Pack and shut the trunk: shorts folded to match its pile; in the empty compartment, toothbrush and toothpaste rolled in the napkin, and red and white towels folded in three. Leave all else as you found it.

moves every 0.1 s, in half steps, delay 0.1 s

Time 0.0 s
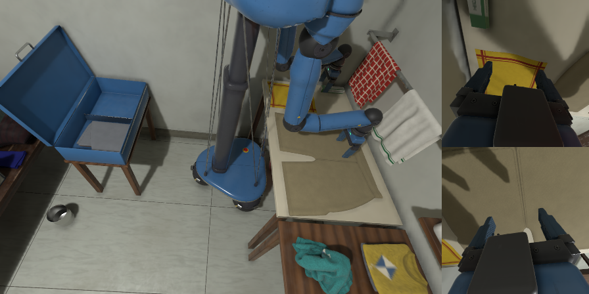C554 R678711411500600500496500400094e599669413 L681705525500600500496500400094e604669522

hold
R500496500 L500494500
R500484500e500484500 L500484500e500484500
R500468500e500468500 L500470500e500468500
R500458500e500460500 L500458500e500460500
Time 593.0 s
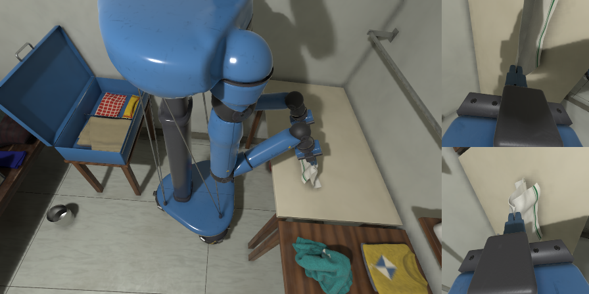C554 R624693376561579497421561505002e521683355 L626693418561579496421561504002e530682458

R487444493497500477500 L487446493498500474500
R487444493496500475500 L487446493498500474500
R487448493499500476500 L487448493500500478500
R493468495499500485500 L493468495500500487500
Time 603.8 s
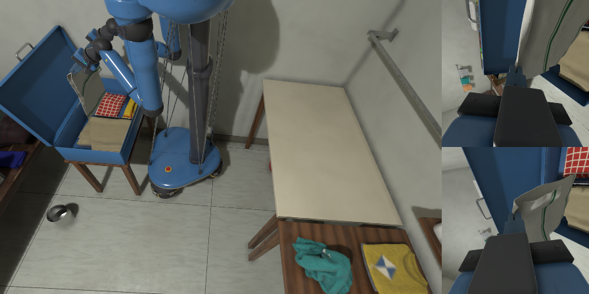C554 R343676516421562501562579499002e451682544 L342676474421562501562579499002e442683432

hold
hold
hold
hold
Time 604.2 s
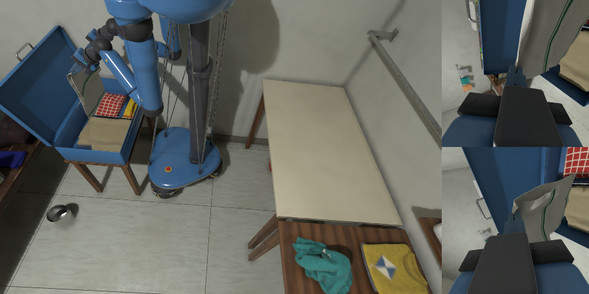C554 R343676516421562501562579499002e451682544 L342676474421562501562579499002e442683432

hold
R503506519500500496500 L503504519500500496500
R504510536500502491500 L503510537500500491500
R506512544500502491500 L504514543499502489500
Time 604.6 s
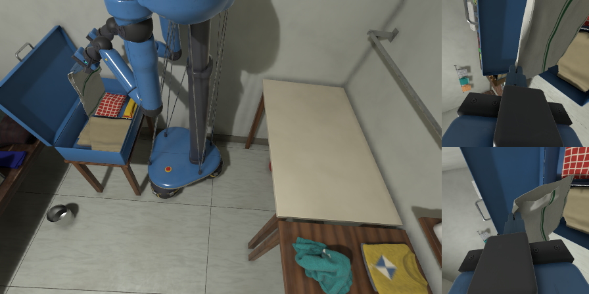C554 R343677520423564501564577499002e451682544 L343677478423564501564577499002e439683434

R506512544500502491500 L504512543499502489500
R505512542500502491500 L504512543500502491500
R505514542501502488500 L504512540500502491500
R505514542501502488500 L504512540499502489500
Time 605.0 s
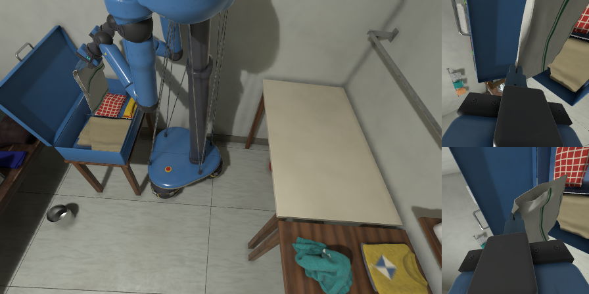C554 R344680530428570502570572498002e453682543 L343680488428569502569572498002e434682440

R505512542500502491500 L504512540499500489500
R505512542500502491500 L504512543499500489500
R508512543501502488500 L504512543499502489500
R507512541501502488500 L506512539501502488500
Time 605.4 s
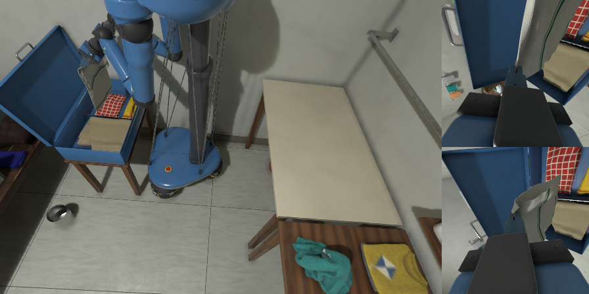C554 R346683539434575502575566497002e452682541 L344683497434575502575566497002e429681446

R506514539499500489500 L508514538501500488500
R506514539501500488500 L506514539499500489500
R506512539501500488500 L506512539499500489500
R509514540501500488500 L508512538501500488500
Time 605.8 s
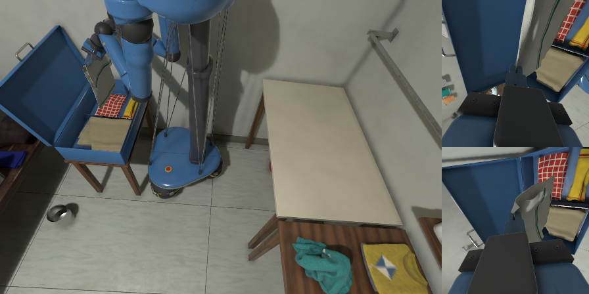C554 R347686548441581502581559497002e449682540 L346686506441580501580559497002e425679452

R509514540500502487500 L508514538500500487500
R506512539500502487500 L508514538500500487500
R506512539499500489500 L506512539501500488500
R507512541499500489500 L508512538501500488500
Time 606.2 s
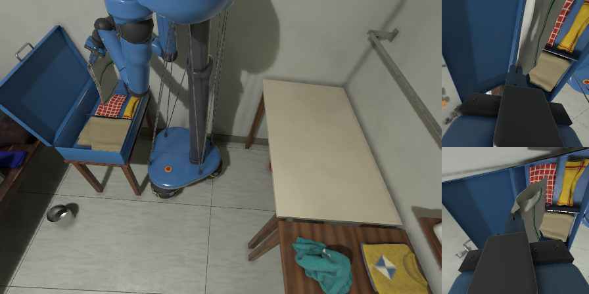C554 R349689556448585502585552497002e445683540 L347689514448585502585552497002e422677457

R507512537501500488500 L509512536499502489500
R504508522 L504506522
L501500506501500497500
hold
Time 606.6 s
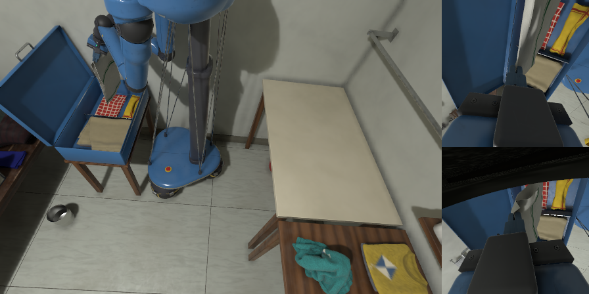C554 R350691562453588502588547497002e442683541 L348691520453588502588547496002e419675462

hold
hold
hold
R501500502
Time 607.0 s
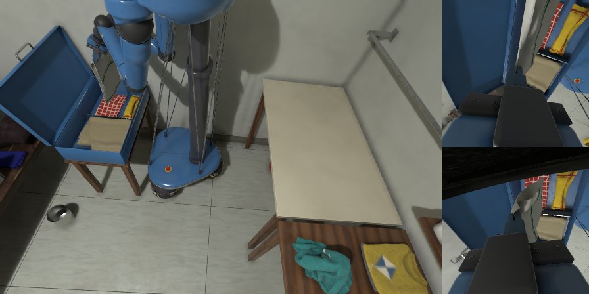C554 R350691562453588502588547497002e442683541 L348691520453588502588547497002e419675462

R503498501
R503498501 L502500499
hold
hold
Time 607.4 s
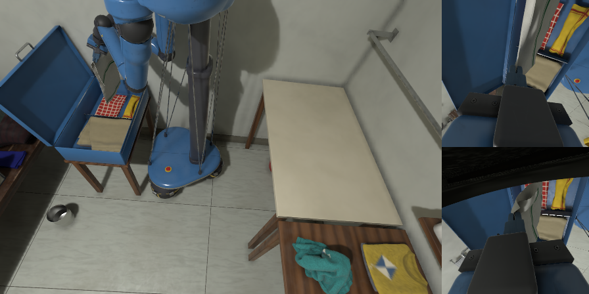C554 R350691562453588502588547497002e442683541 L348691520453588502588547497002e419675462

hold
hold
R500506500e498506501 L500506500e500506500
R500518500e498518501 L500518500e500518500
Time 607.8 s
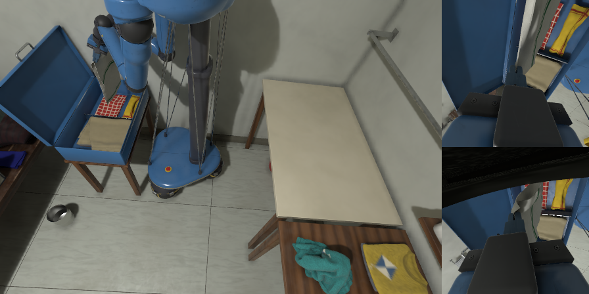C554 R350691562453588502588547497002e442683541 L348691520453588502588547497002e419675462

R500532500e498532501 L500532500e500532500
R500544500e500540500 L499544498e502540499
R500550500e504542498 L499550498e503544496
R500548500e502540499 L500546500e502542499
